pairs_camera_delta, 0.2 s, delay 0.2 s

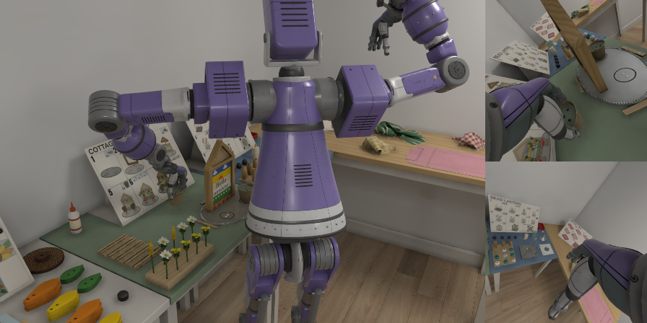R 471 -387 1466, 0 92 39, -15 -38 91, 96, tips 15 -12 123, 21 106 124, 4 106 125, -13 107 122. L -243 113 1564, -3 91 41, -44 35 -82, 52, tips 19 -12 125, 21 -78 125, 4 -80 125, -12 -74 122. Base. Camera 799, 0 -92 -39

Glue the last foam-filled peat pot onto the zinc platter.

R: position x=+0 y=+0 z=+0 | L: position x=+59 y=+29 z=-48 rotation rx=+1.7 ry=+5.0 rz=+2.4 grip=-15 thumb thumb_x=-1 thumb_y=-17 thumb_z=-2 index index_x=+0 index_y=+5 index_z=-1 middle middle_x=+0 middle_y=+6 middle_z=-1 ring ring_x=+1 ring_y=+4 ring_z=-1 | base forward=+0 left=+0 turn_left=+0.0
